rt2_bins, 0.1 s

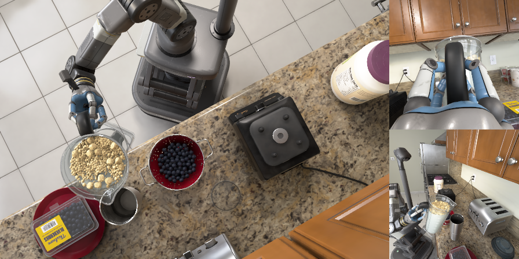R 430 -79 293, 66 50 56, 72 -19 -67, 0, tips 0 -8 118, 7 0 117, 0 5 117, -4 0 117. Camera 466 172 1149, -12 -1 -99, -28 96 2

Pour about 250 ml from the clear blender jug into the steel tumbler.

0 128 127 125 126 130 128 255 128 128 128 128 128 128 128 128 128 128 128 128
